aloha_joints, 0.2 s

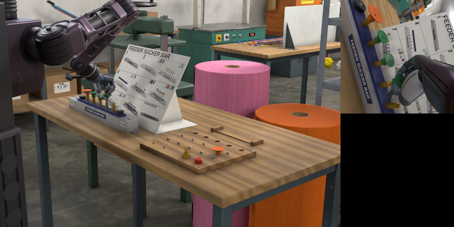R joints 110 13 -134 120 49 -77 110, 470 -61 89, 8 -34 -94, 100 7 6, 5, tips 15 25 91, 16 48 92, 5 37 56, -8 35 49, -18 34 45. Torso joints 639. Base. Camera -1039 -1154 550, 85 46 -27, 48 -88 0
[1.912, 0.221, -2.340, 2.096, 0.862, -1.340, 1.919, 0.06, 0.015, 0.025, 0.091, 0.016, 0.048, 0.092, 0.005, 0.037, 0.056, -0.008, 0.035, 0.049, -0.018, 0.034, 0.045, 0.639, 0.000, 0.000, 0.000]

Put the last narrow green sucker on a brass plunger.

[1.911, 0.229, -2.339, 2.107, 0.859, -1.339, 1.925, 0.01, 0.015, 0.030, 0.090, 0.016, 0.043, 0.090, 0.005, 0.037, 0.055, -0.008, 0.035, 0.049, -0.018, 0.034, 0.045, 0.639, 0.000, 0.000, 0.000]
